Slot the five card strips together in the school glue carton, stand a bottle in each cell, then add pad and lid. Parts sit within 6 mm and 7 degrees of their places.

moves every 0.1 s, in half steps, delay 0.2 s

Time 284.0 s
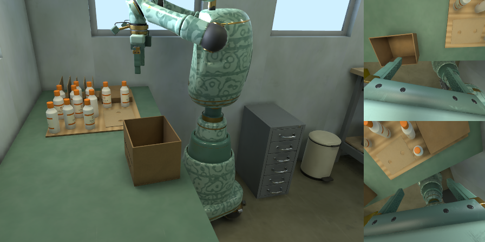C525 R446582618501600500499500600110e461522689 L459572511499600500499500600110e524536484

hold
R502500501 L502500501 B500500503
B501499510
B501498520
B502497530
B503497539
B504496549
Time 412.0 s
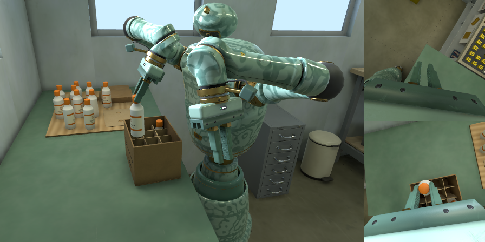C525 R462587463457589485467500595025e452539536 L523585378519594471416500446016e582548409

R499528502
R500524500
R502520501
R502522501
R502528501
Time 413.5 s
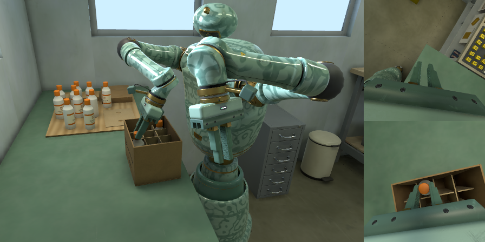C525 R462621463457589485468500595025e446558531 L523585378519594471416500446016e582548409

hold
hold
hold
R499502502500500500510
R499502502500500500504
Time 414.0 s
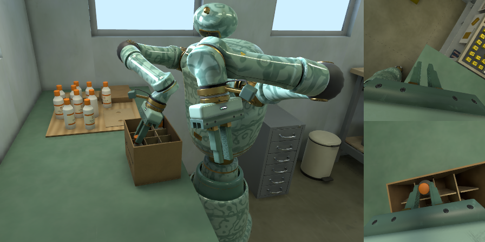C525 R463624463457589485467500595025e446560530 L523585378519594471416500446016e582548409

hold
hold
R502492501
R502480501
R499462502e501482506
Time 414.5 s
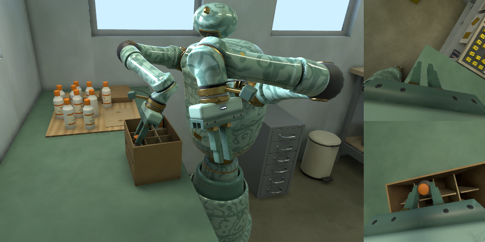C525 R462624464457589485467500595029e445560530 L523585378519594471416500446016e582548409

R498446503e502474508
R488450514500502500500
R471466529500504500500
R449484547502508501503
R430490564502512501500
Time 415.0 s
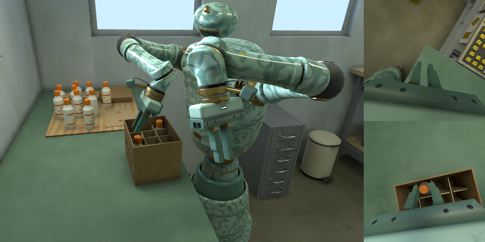C525 R461614465457589485468500595029e445555533 L523585378519594471416500446016e582548409

R422494576500514500500
R419496578500514500500e454500582
R417496579500516500500e459502586
R417496579502516501500e465506585
R419496578502514501503e472504585
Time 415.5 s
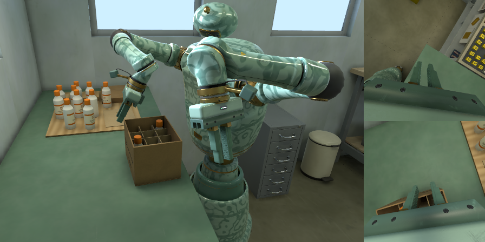C525 R442612483456589490478500598032e435553550 L523585378519594471416500446016e582548409

R417496579502514501500
R416494578500516500500
R417496579500516500500
R419496578500514500503
R419496578502514501500
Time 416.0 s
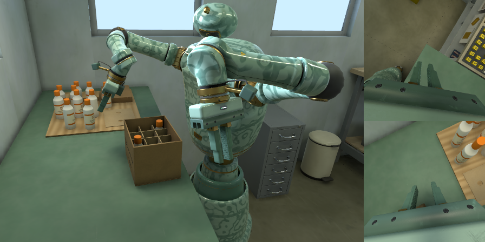C525 R420611503455589496492500600035e428554573 L523585378519594471416500446016e582548409

R417496579502516501500
R417496579502516501500
R417496579500514500503
R420494579500514500500
R420496579502514501500
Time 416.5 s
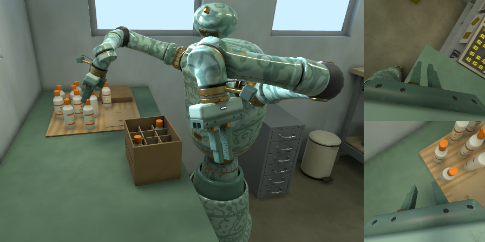C525 R396610525455589503506500600041e428556596 L523585378519594471416500446016e582548409

R419496578501516503500
R419496578499514502500
R417494579500514500500
R419494581502514501504
R420494576502514501500
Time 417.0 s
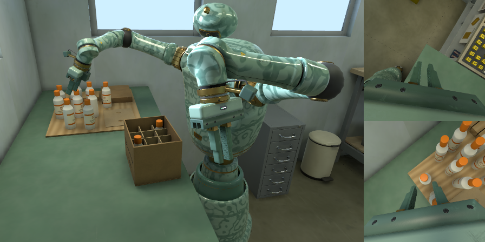C525 R376610544456589508518500598041e429558605 L523585378519594471416500446016e582548409

R421496574501516503500
R425496572499514502500
R436498563500512500500
R449500550502508501500
R467508531501506503500
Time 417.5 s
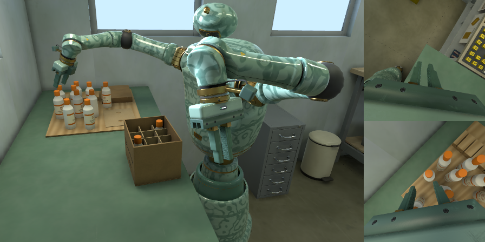C525 R354609565458590514531500595045e430561608 L522585378519594471416500446016e582548409

R483518515
R494522506
R499522502
R500516500
R501508498
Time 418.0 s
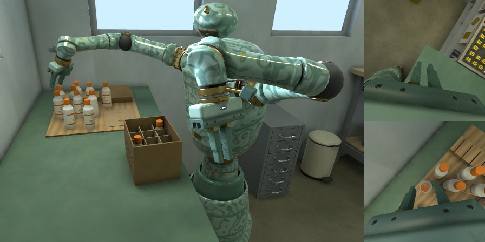C525 R349613569457589515534500594045e429563607 L522585378519594471416500446016e582548409

R501502498
hold
hold
R500508500
R499520497501500498500
R499530497
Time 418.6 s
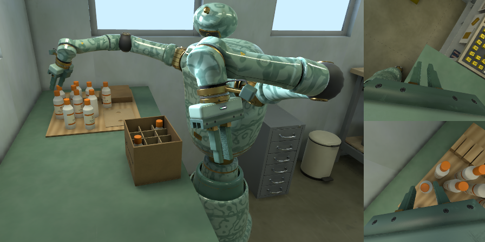C525 R349615569457589515534500594045e429564607 L523585378519594471416500446016e582548409

R498534499
R502530501
R502520501
R502510501
hold
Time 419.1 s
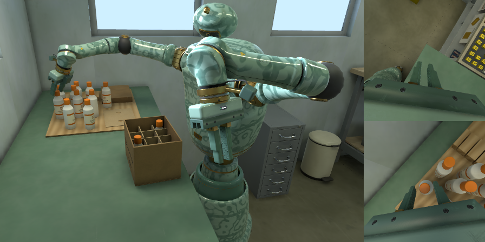C525 R349622569458589516534499594045e428567606 L522585378519594471416500446016e582548409

hold
R500498500500500500460
R500498500500500500460
R502498501500500500460
R502498501500500500490
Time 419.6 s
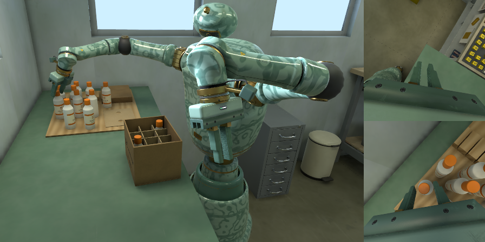C525 R349624569458589516534500594043e428568606 L523585378519594471416500446016e582548409

R502498501500500500490
R500498500500500500490
hold
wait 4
R502486501
R502468501
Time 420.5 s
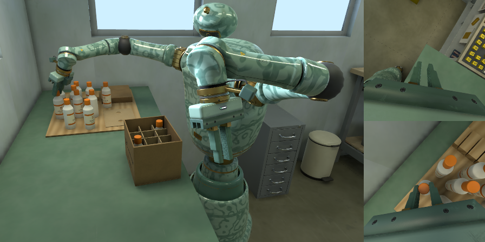C525 R349624569458589516534499594025e428568606 L522585378519594471416500446016e582548409

R502440501
R503416499
R503398499
R503388499
R510390492
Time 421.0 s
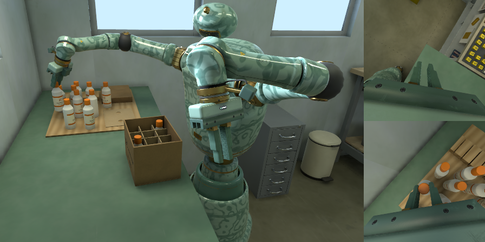C525 R349607569458589515533499594025e429561606 L522585378519594471416500446016e582548409

R522398481500496500500
R545416463500492500500
R563438446500490500500
R578456434500486500500
R584470429500484500500
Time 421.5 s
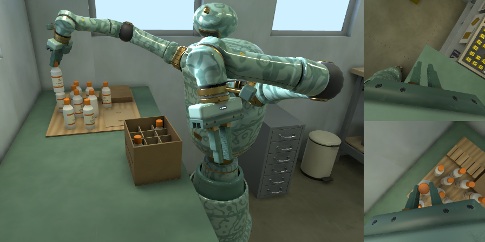C525 R355585563457589514530500595025e431551603 L522585378519594471416500446016e582548409

R588482427500484500500
R589492425500484500500
R589498422500484500500
R591500422498484499500
R590500423499484497500e496492473
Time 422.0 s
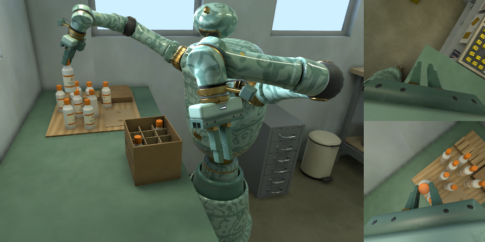C525 R377579545455589508516499599025e434545604 L522585378519594471416500446016e582548409

R591500422499484497500
R590502423500484500500
R590502423500484500500
R590502423498484499500
R591502422498484499500
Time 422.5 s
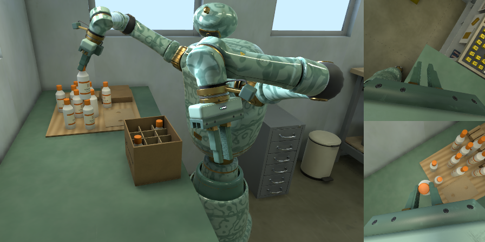C525 R400579525454589502503499600025e434541597 L522585378519594471416500446016e582548409

R592502425500484500500
R592502425500482500500
R592502425498482499500
R591500422498484499500e510494420
R590500423500484500500
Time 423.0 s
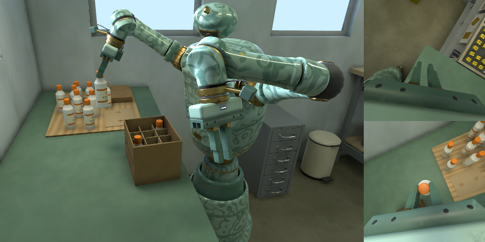C525 R424580505455589495488499599025e435537581 L523585378519594471416500446016e582548409

R590502423500484500500
R591502426498484499500
R586500430498484499500
R575500439498486499500
R560502451500488500500
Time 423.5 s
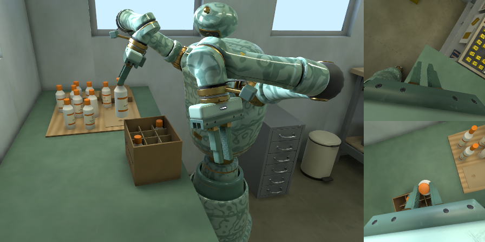C525 R447580486456589489475499597025e440534560 L523585378519594471416500446016e582548409

R540508466500492500500
R523514480
R510516492498498499500
R503514499e492516494
R502508501
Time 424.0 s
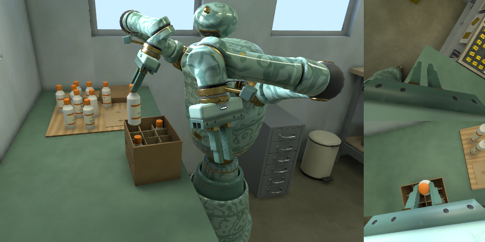C525 R458582476457589486468499595025e446534547 L523585378519594471416500446016e582548409

R502504501
R502500501
hold
hold
hold
hold
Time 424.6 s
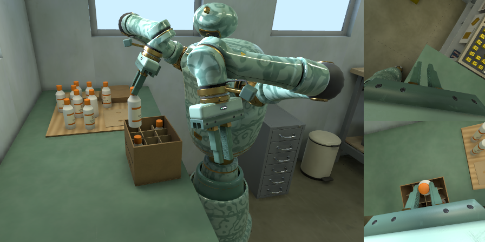C525 R458584476457589485467500594025e445536547 L523585378519594471416500446016e582548409

R499508502
R499518502
R499526502
R502528501
R502530501
R500530500
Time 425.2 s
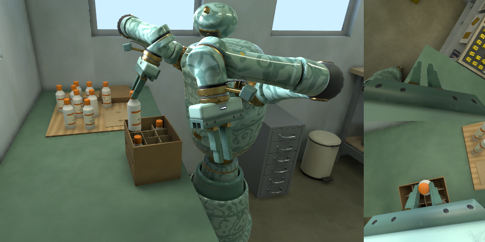C525 R458589476457589485467500594025e444538546 L522585378519594471416500446016e582548409

R499528502
R499522502
R502520501
R502524501
R502538501
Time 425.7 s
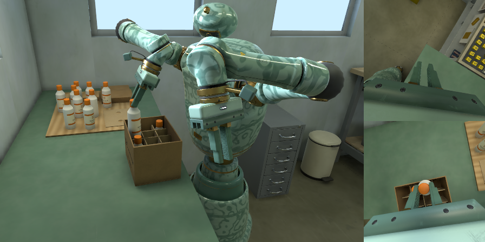C525 R458596476457589485467500595025e442542545 L523585378519594471416500446016e582548409

R500554500
R502566501e485546487
R502570501e486548488
R501570503
R502564501
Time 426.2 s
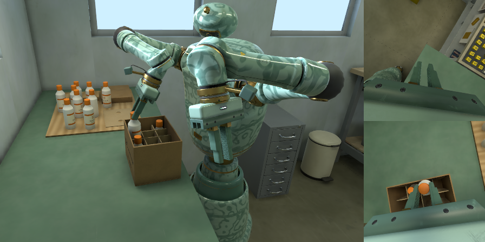C525 R458611476457589485467500595025e439552542 L523585378519594471416500446016e582548409

R502552501
R502536501
R501522503
R501514503
hold
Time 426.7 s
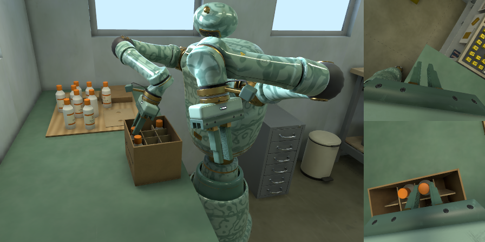C525 R458623476457589485467500594025e438558540 L522585378519594471416500446016e582548409

hold
R500500500501500498510
R500500500501500498504
hold
hold
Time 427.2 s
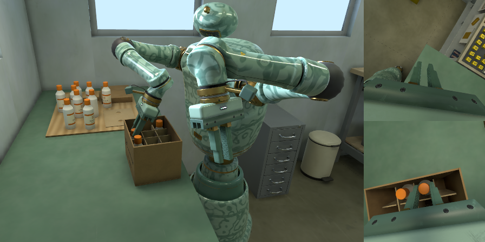C525 R458625476458590486467500594034e438559540 L523585378519594471416500446016e582548409

hold
R502486501
R502472501
R499456502
R496446507500502500500
R483456522498506499500e492478526
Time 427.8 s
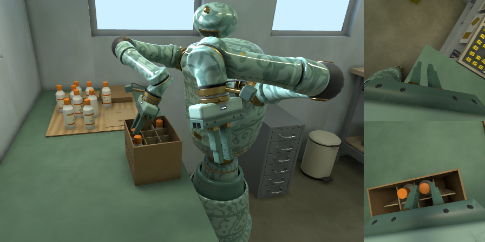C525 R458622476458590486467500594029e438558541 L523585378519594471416500446016e582548409

R468474541498512499503e477490545
R449488562499520497500e467498563
R436494577499524494500e466500576
R431494584499526494500e466504586
R429496587498528496500
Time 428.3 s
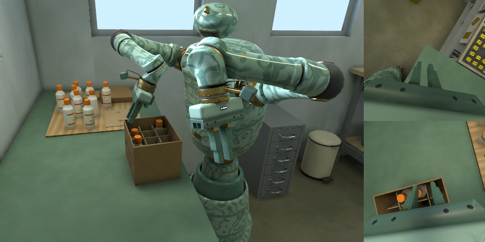C525 R451613484458590488475501597032e434553550 L523586378519594471416500446016e582548409

R428496589499528497500
R429498587501526496503
R429496587501526496500
R429496587499528494505
R429496587499528494500
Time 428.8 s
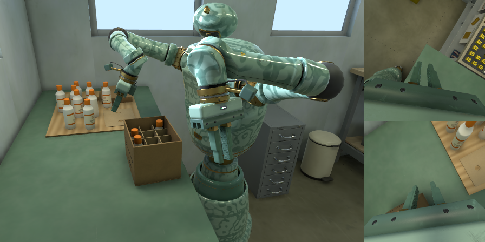C525 R433612506460592497499503600032e427554575 L523585378519594471416500446016e582548409

R429496587501528496500
R429496587499528497500
R430496586499528497500
R429496587501526496500
R429496587501526496504
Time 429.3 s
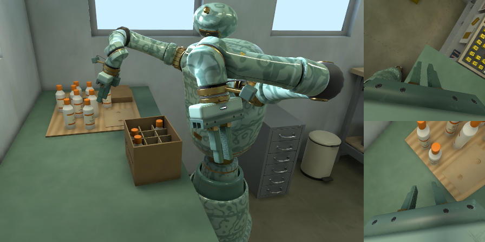C525 R414612529465593505523504597037e428556598 L523585378519594471416500446016e582548409

R429496587498528496500
R430496586499528497500
R430496586501528496500
R430494586501528496500
R430494586499526497500
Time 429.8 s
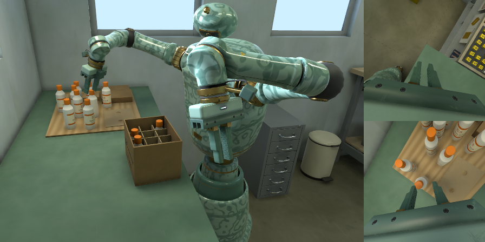C525 R395611551471595511546504589041e432560614 L523585378519594471416500446016e582548409

R430496586499526497504
R430496586499526497500
R431496584499526497503
R434496581499526497500
R439496572499524497500
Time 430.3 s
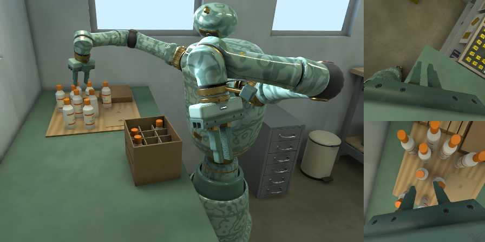C525 R377610573479596516566502575045e435562620 L523585378519594471416500446016e582548409

R451498559501518498500
R464504543501514498500
R478512526
R491520510502504501500
R498522503
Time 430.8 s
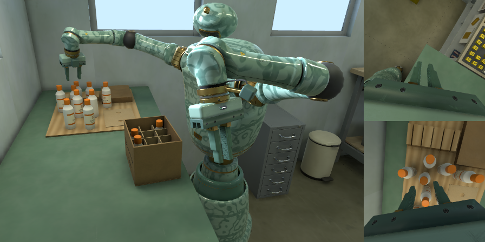C525 R363610590486597519580500561046e433562617 L522585378519594471416500446016e582548409

R500520500
R500512500
R500504500
hold
R501500498
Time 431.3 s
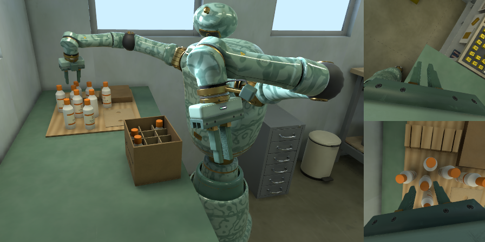C525 R362615592486597520581500559046e433564616 L522585378519594471416500446016e582548409

hold
hold
R501506498
R501516498498500499500
R501528498
R502532501
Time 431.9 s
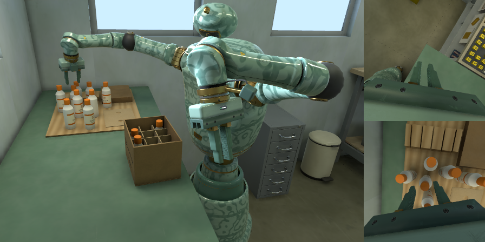C525 R361616591486597520581500559046e432564616 L523585378519594471416500446016e582548409

R502526501
R502516501
R500508500
hold
hold
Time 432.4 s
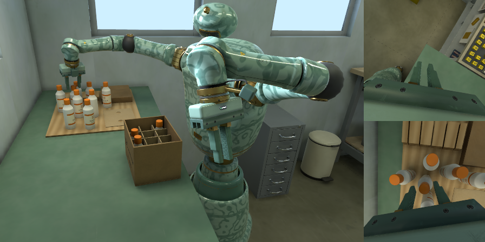C525 R362623591486597519581500559046e432567617 L523585378519594471416500446016e582548409

R502498501500500500460
R502498501500500500460
R502500501500500500469
hold
hold
